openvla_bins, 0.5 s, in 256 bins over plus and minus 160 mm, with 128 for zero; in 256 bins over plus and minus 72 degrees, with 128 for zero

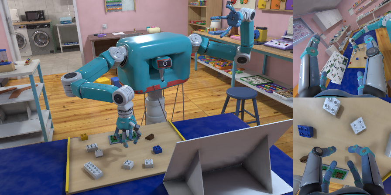R -79 188 1087, 6 92 39, -98 -2 22, 43, tips 0 -28 123, 28 0 123, 0 28 123, -28 0 123. L 386 -375 1252, -74 35 -57, -67 -43 60, 126, tips 0 73 123, 73 0 123, 0 -73 123, -73 0 123. Base. Camera 658, -6 -93 -37

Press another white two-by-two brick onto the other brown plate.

131 163 79 129 150 136 87 128 128 128 128 128 128 128 128 128 128 128 128 128 128 128 128 128 128 255 128 128 128 128 128 128 128 128 128 128 128 128 128 128 128
